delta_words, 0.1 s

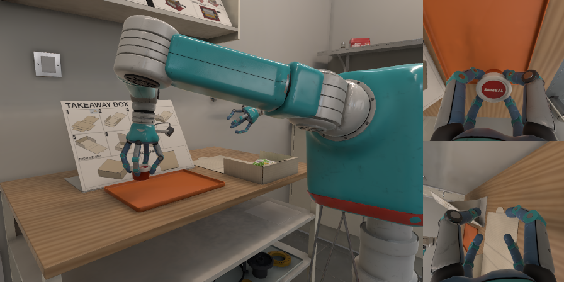R 101 127 1285, -86 49 -14, 51 82 -27, 60, tips 0 -37 123, 36 0 123, 0 36 123, -37 0 123. L -193 193 726, -8 99 -6, 100 8 -4, 44, tips 0 30 122, 28 0 123, 0 -28 123, -29 0 123. Base. Camera 275, 0 16 99, 100 0 0

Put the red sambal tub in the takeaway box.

R right 0 open 1t500500500i500500500m500501501r500500500 L up 33 tipaway 0 close 15t500492498i484500495m500515495r516500495
